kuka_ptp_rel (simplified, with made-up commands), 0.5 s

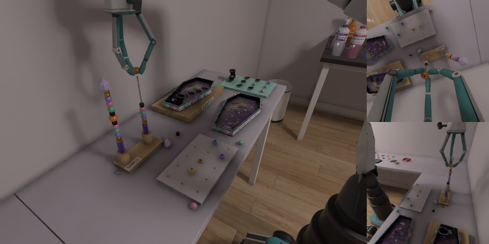R joints 116 14 -95 88 111 -91 34, 599 46 278, 0 -1 -100, 77 64 0, 15, tips 0 -16 199, 6 4 198, -16 10 199. Torso joints 292. Camera 167 430 492, 47 -67 -57, -83 -56 -3

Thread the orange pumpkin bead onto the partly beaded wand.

PTP_REL {A1 -0.92, A2 0.18, A3 -0.41, A4 0.69, A5 -0.89, A6 0.81, A7 0.35}
GRIP(0.0)
